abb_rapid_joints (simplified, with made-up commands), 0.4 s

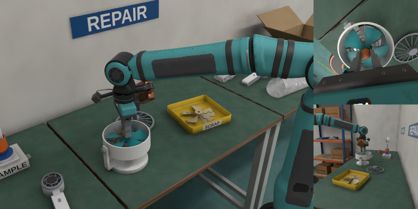R joints -38 -6 109 0 76 142, 477 330 924, -1 0 -100, 97 -24 -1, 27. Camera -307 732 1559, 71 -47 -52, -56 -83 0
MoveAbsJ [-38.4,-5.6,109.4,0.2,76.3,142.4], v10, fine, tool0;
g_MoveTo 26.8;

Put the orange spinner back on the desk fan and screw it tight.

MoveAbsJ [-38.4,-5.6,109.5,-0.2,76.2,95.8], v10, fine, tool0;
g_MoveTo 37.8;
